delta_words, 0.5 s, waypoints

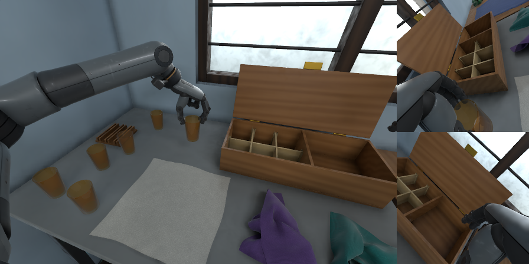R 447 213 274, 0 100 -1, 13 1 99, 96, tips 17 -13 122, 29 106 123, 6 107 125, -18 107 121. L -17 293 502, -1 100 0, -97 -1 -24, 47, tips 16 -11 123, 26 -75 125, 6 -74 124, -13 -42 57. Base. Head 17 34. Camera 440, 0 56 83, 100 0 0

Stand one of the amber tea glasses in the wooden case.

R left 1 L right 70 up 40 away 10 tipaway 0 close 15t501484498i499509499m500508498r500500500 B500500500
